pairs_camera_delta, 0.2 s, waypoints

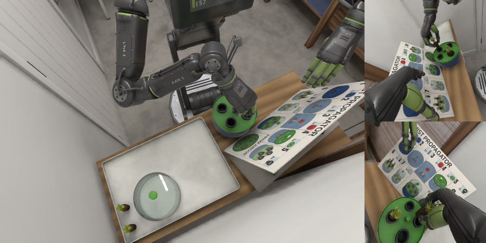R 190 -49 693, 9 36 93, 81 51 -28, 18, tips 15 32 125, 24 65 126, 6 65 125, -10 40 61, -21 40 56. L 421 -171 666, 10 37 92, 60 -76 24, 96, tips 15 12 123, 21 -106 124, 4 -106 125, -13 -107 122, -28 -104 102. Base. Camera 811, -9 -37 -93

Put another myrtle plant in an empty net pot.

R: position x=+37 y=+1 z=+11 rotation rx=-0.3 ry=-1.1 rz=-4.0 grip=-15 thumb thumb_x=+0 thumb_y=+5 thumb_z=-1 index index_x=-1 index_y=-2 index_z=-1 middle middle_x=+0 middle_y=-2 middle_z=-1 ring ring_x=+0 ring_y=+0 ring_z=+1 little little_x=+0 little_y=+0 little_z=+0 | L: position x=+0 y=+0 z=+0 | base forward=+0 left=+0 turn_left=+0.0
